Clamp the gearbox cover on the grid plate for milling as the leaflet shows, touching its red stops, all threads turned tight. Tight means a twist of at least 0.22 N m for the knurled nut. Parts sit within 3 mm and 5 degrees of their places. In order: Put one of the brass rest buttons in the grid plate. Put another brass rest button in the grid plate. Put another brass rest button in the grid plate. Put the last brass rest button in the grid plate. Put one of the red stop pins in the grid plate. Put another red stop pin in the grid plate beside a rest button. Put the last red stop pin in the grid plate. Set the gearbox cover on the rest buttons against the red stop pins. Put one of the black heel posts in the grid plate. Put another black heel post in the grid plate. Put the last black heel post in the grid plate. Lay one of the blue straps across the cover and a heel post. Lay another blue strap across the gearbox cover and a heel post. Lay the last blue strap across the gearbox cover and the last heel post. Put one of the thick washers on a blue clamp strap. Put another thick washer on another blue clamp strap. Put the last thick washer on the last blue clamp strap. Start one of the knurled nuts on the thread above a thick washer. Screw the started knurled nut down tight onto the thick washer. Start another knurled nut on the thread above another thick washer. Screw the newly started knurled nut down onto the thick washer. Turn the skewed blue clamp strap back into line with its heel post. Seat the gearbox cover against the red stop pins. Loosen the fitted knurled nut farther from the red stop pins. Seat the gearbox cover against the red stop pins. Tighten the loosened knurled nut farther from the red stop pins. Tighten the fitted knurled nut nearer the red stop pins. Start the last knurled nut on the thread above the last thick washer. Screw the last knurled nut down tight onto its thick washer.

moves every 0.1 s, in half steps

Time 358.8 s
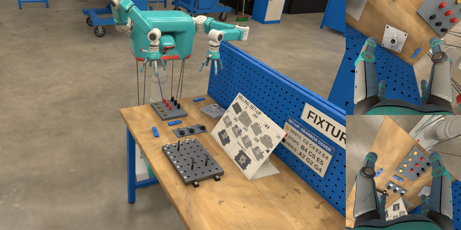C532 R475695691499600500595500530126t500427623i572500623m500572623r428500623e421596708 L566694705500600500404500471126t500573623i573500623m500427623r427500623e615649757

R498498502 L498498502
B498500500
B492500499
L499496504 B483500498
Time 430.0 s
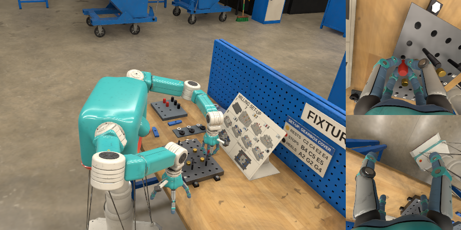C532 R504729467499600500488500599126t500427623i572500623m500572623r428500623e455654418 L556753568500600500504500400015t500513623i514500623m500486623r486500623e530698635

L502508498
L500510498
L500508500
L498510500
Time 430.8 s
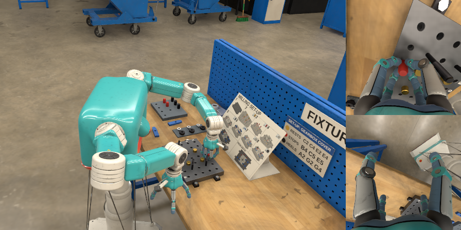C532 R504729467499600500488500599126t500427623i572500623m500572623r428500623e455654418 L556759567500600500504500400014t500513623i514500623m500486623r487500623e529701634

hold
Lt500492496i487500493m501512494r512500494
Lt500497499i495500498m500504498r504500498
Lt500501500i501500500m500499500r499500500
Lt500502500i502500500m500498500r498500500
L498498500t500503500i503500500m500497500r497500500
Lt500504500i504500500m500496500r496500500
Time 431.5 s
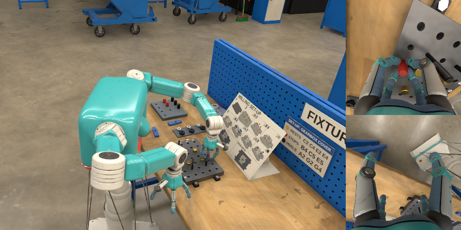C532 R504729467499600500488500599126t500427623i572500623m500572623r428500623e455654418 L556759567500600500504500400020t500516623i517500623m500483623r484500623e529701634

L498494500t500505500i505500500m500495500r494500500
L500488498m500497500
L500474500i502500500m500498500r497500500
L498462500
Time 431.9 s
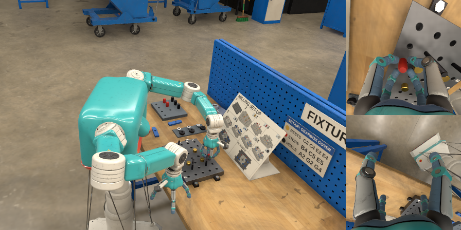C532 R504729467499600500488500599126t500427623i572500623m500572623r428500623e455654418 L556755567500600500503500400028t500521623i521500623m500479623r479500623e529700634

L495452507
L492448518
L480454546500502500500
L468466575
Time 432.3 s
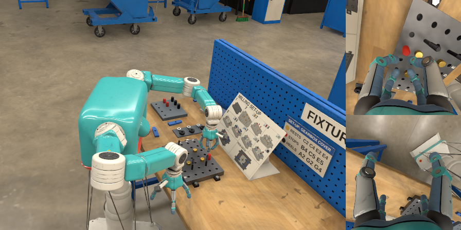C532 R504729467499600500488500599126t500427623i572500623m500572623r428500623e455654418 L553746574500600500503500400028t500521623i521500623m500479623r479500623e530695640

L459480600500504500500
L454490611500506500500
L452496614500508502500
L452498614500508502500
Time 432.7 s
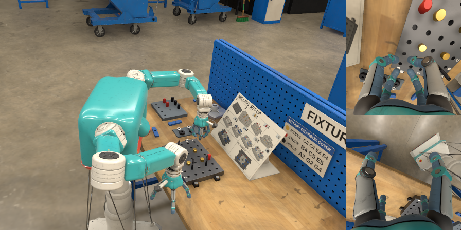C532 R504729467499600500488500599126t500427623i572500623m500572623r428500623e455654418 L543744598500600500498500400028t500521623i521500623m500479623r479500623e522693664

L453498616500506502500
L453496616500506500500
L451496616502506500500
L451498616502508500500
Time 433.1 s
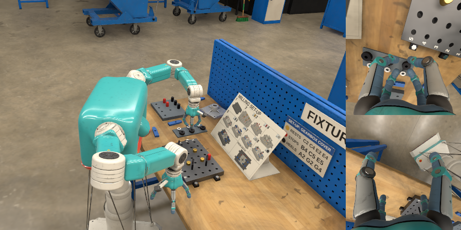C532 R504729467499600500488500599126t500427623i572500623m500572623r428500623e455654418 L533744623501600500493500400028t500521623i521500623m500479623r479500623e506689686

L453498616500508502500
L452498614500506502500
L452498614500506500500
L453496616500506500500
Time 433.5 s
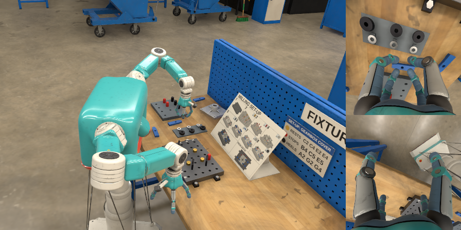C532 R504729467499600500488500599126t500427623i572500623m500572623r428500623e455654418 L522744648500600500488500401028t500521623i521500623m500479623r479500623e481678701

L453496616500506500500
L457498608502506500500
L472498568
L489496525
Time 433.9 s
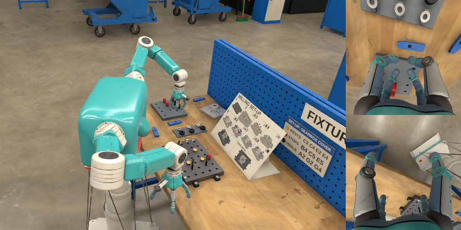C532 R504729467499600500488500599126t500427623i572500623m500572623r428500623e455654418 L515744666500600500485500401028t500521623i521500623m500479623r479500623e461663703

hold
hold
L480498548500504500500t500504500i504500500m500496500r496500500
L459498598500506500500t500506500i506500500m500494500r494500500
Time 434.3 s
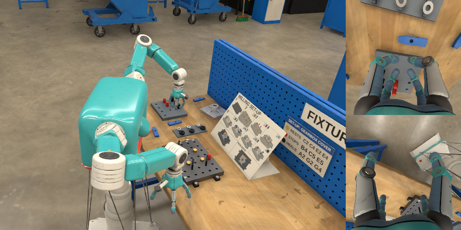C532 R505729467499600500488500599126t500427623i572500623m500572623r428500623e455654418 L513744673500600500483500401031t500522623i522500623m500478623r478500623e457660703

L449498618500506500500t500506500
L450500614500508500500
L457510606500508500500
L462520593e478492495
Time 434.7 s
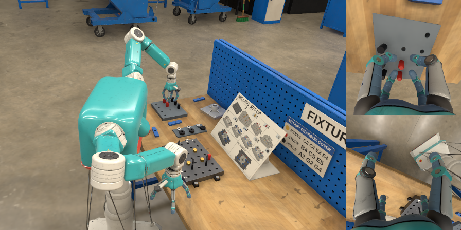C532 R504729467499600500488500599126t500427623i572500623m500572623r428500623e455654418 L503746696500600500479500402041t500527623i527500623m500473623r473500623e446649697

L472528564502504500500
L484528537
L493518514
hold
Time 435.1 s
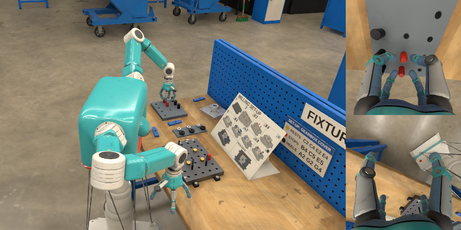C532 R504729467499600500488500599126t500427623i572500623m500572623r428500623e455654418 L500751703500600500477500403041t500527623i527500623m500473623r473500623e445650698

hold
hold
hold
L502508498t500495500i495500500m500504500r504500500
L501520496r505500500
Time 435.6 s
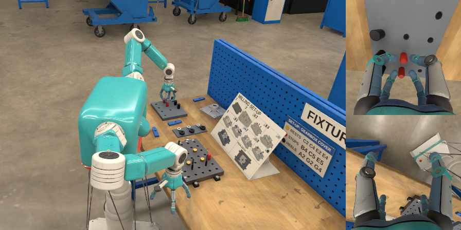C532 R504729467499600500488500599126t500427623i572500623m500572623r428500623e455654418 L500752703500600500477501403038t500525623i525500623m500474623r474500623e446650698

L499532496t500495500i495500500m500504500r505500500
L500536498t500499499i498500499m500501499r502500499
L500530500t500495498i492500497m500507498r507500497
L500520500t500498500i498500500m500502500r502500500
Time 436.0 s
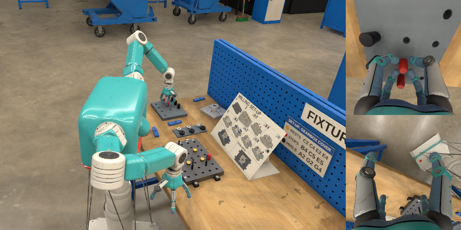C532 R504729467499600500488500599126t500427623i572500623m500572623r428500623e455654418 L500759702500600500477500403028t500521622i520500622m500479622r480500622e449654700

L498508500t500497499i495500499m500504499r505500499
Lt500494497i491500496m500509496r509500496
Lt500501501i502500501m500499501r499500501
L500498500m500498502
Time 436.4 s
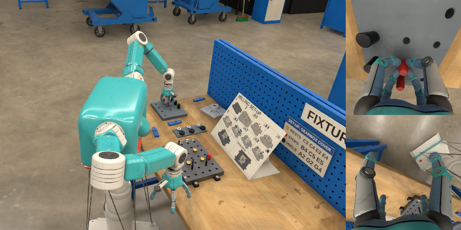C532 R504729467499600500488500599126t500427623i572500623m500572623r428500623e455654418 L500760702500600501477501403019t500517621i515500621m500484620r484500621e450655701

Lm500495503r494500503
Lt500497501m500502501r497500501
Lt500495500i501500500m500504500
Lt500494500m500505500
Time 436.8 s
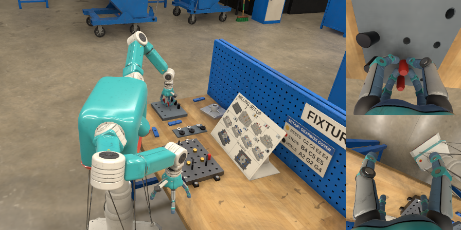C532 R504729467499600500488500599126t500427623i572500623m500572623r428500623e455654418 L500760702500600501477501403021t500517623i520500623m500483623r479500623e450655701

Lt500494500m500505500
Lt500495500m500505500
Lt500498499i499500500m500501500r501500500
Lt500495496i493500497m500508496r507500497
Lt500490494i487500494m500514492r514500494
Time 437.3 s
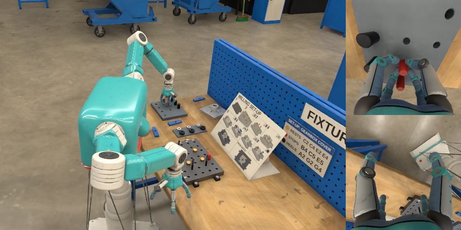C532 R504729467499600500488500599126t500427623i572500623m500572623r428500623e455654418 L500760702500600501477501403017t500515624i520500623m500484624r480500623e450655701

Lt500488493i484500492m500517490r516500492
Li489500495r511500495
hold
Li491500496
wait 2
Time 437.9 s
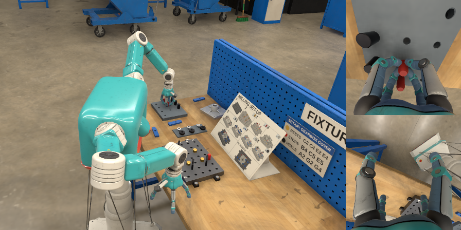C532 R504729467499600500488500599126t500427623i572500623m500572623r428500623e455654418 L500760702500600501477501403014t500514623i514500620m500486623r485500621e450655701

L498490500
L500482500
L502466498
L504454489
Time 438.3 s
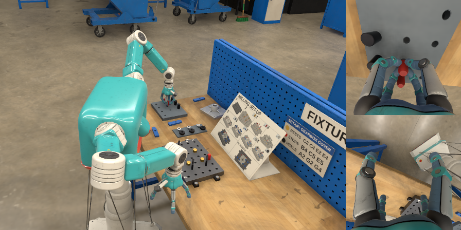C532 R504729467499600500488500599126t500427623i572500623m500572623r428500623e455654418 L500757702501600501477501403014t500514623i514500620m500486623r485500621e448653700

L515448460
L529448428498502500500
L539462401
L547478383500504500500
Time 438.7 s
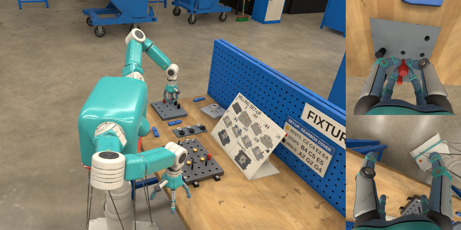C532 R504729467499600500488500599126t500427623i572500623m500572623r428500623e455654418 L506747688500600500476500403014t500513623i514500620m500486623r485500621e448651699

L549490376500504500500
L549494376498504500500
L549496376498504500500
L549498374500504500500
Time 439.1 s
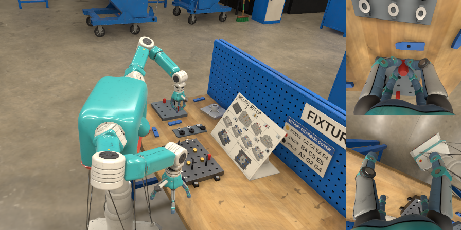C532 R504729467499600500488500599126t500427623i572500623m500572623r428500623e455654418 L516746662500600500473500404014t500513623i514500620m500486623r485500621e464666704

L549498376500504500500e625592482
L549498376e629578462
L549498374500504500500
L547498374
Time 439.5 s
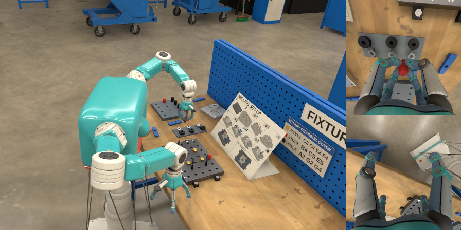C532 R504729467499600500488500599126t500427623i572500623m500572623r428500623e455654418 L528746635500600501470500405014t500513623i514500620m500486623r485500621e492685697

L548498376498504498500
L548498376498504498500
L548498376500504500500
L546498377500504500500
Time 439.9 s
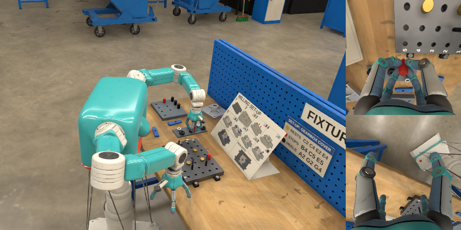C532 R504729467499600500488500599126t500427623i572500623m500572623r428500623e455654418 L538746608500600500468500405014t500513623i514500620m500486623r485500621e514694676

L543504383500504498500
L536514399500504498500
L524524433
L511528467
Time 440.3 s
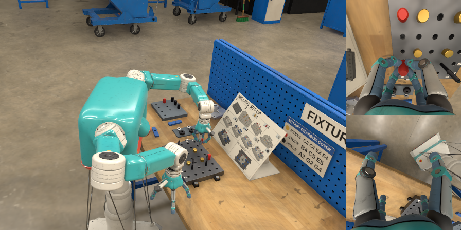C532 R504729467499600500488500599126t500427623i572500623m500572623r428500623e455654418 L547750587500600501465501406014t500514623i514500620m500486623r485500621e525698656

L504516489
L500504498
hold
hold
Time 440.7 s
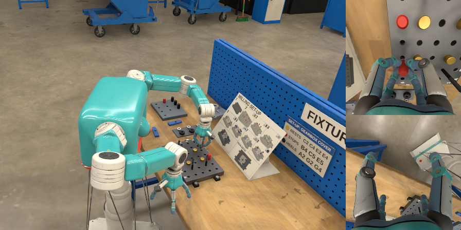C532 R504729467499600500488500599126t500427623i572500623m500572623r428500623e455654418 L547752586500600500465500406014t500513623i514500620m500486623r485500621e525700654

hold
hold
L502502500
L504508501
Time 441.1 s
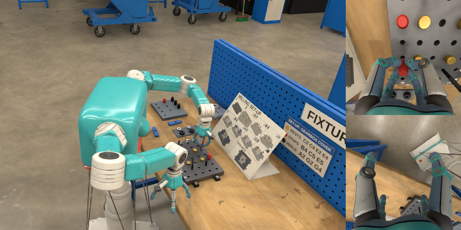C532 R504729467499600500488500599126t500427623i572500623m500572623r428500623e455654418 L548753586500600500465500406014t500513623i514500620m500486623r485500621e525700654

L502510502
L500508500
L498510500
L498514500
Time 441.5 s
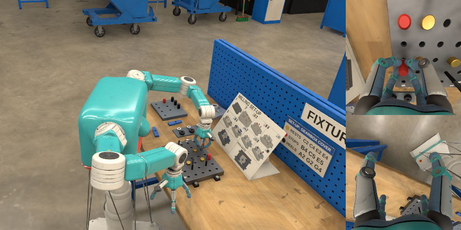C532 R504729467499600500488500599126t500427623i572500623m500572623r428500623e455654418 L548756586500600500465500406014t500514623i514500620m500486623r485500621e525701654

L498516500
L498512500
L498506500
hold
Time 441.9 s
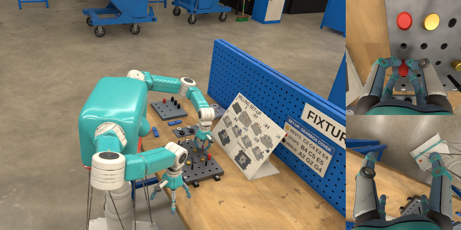C532 R504729467499600500488500599126t500427623i572500623m500572623r428500623e455654418 L548759586500600500465500406014t500514623i514500620m500486622r485500621e525703654

hold
Lt500495498i495500498m500508496r505500498
L498496500t500499500i499500500m500501500r500500501
Lt500502500i501500500m500499500r498500500
Lt500503500i503500500m500497500r497500500
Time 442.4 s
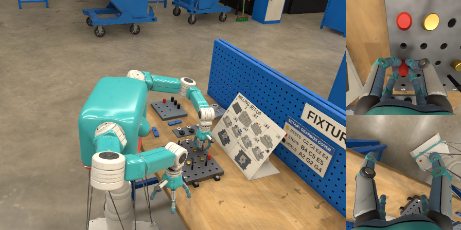C532 R504729467499600500488500599126t500427623i572500623m500572623r428500623e455654418 L548758586500600500465500406017t500515623i515500621m500484623r484500622e525703654

Lt500504499i504500499m500496499r496500499
Lt500509500i510500501m500491500r491500501
L500494500t500510500i511500502m500490501r491500502
L500490500i508500502m500492501
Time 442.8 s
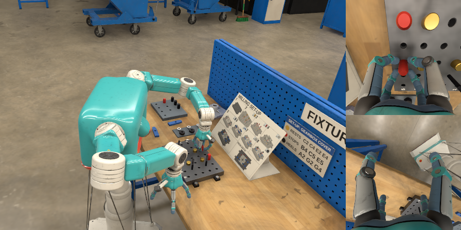C532 R504729467499600500488500599126t500427623i572500623m500572623r428500623e455654418 L548758586500600500465500406032t500523623i522500621m500478623r477500622e525703654

L500476500r496500501
L498460500
L495448507i501500501m500499500
L490448521r499500500
